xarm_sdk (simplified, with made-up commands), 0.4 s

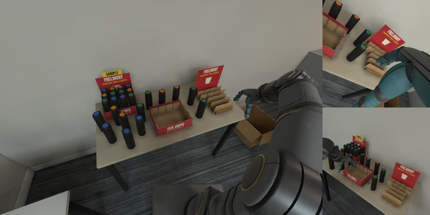R 399 -187 1151, 0 0 -100, 100 0 0, 81, tips 13 -10 103, 18 89 104, 3 90 105. Base. Camera 19 158 1541, 70 -2 -71, -2 -100 0
arm.set_servo_cartesian([398.9, -186.9, 1151.0, 179.9, 0.1, 90.0])
arm.set_gripper_position(850)
arm.move_thumb(12.6, -10.3, 103.3)
arm.move_index(17.8, 89.0, 104.3)
arm.move_middle(3.4, 89.6, 105.3)
base.move(0.0, 0.0, 0.0)

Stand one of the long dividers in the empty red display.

arm.set_servo_cartesian([399.0, -187.6, 1151.0, 179.9, 0.1, 90.0])
base.move(71.9, -89.5, 6.1)
